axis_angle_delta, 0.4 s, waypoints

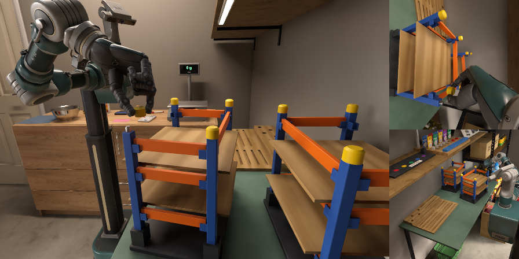R 380 -709 312, 31 -49 -81, 84 54 0, 9, tips 15 29 125, 15 62 126, 6 44 69, -10 41 61, -22 40 55. Base. Camera 510 -1112 400, -6 95 -31, 100 5 -2

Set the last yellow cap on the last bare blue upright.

position: -1.8 -3.2 -0.5; rotation: -0.11 -0.10 -0.99 2.7; gripper: 0.0; thumb: 0.1 0.4 -0.1; index: 0.1 -0.4 -0.1; middle: 0.0 0.0 0.1; ring: 0.1 -0.1 0.0; little: 0.0 0.0 0.0
base: 0.0 0.0 0.0
